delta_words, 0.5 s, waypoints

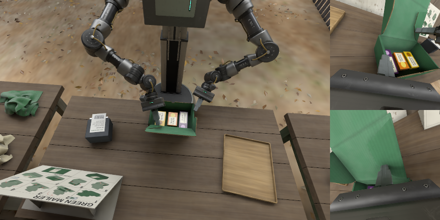R -30 756 405, 25 54 -81, -95 29 -10, 0. L 182 800 517, -47 40 -79, -88 -17 44, 0. Base. Camera 1690, 1 84 54, 100 -1 0

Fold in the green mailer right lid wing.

R right 7 up 33 away 53 tipaway 11 cw 18 tipright 22 open 40 L left 1 down 14 away 2 tipaway 2 cw 1 tipright 1 B500500500
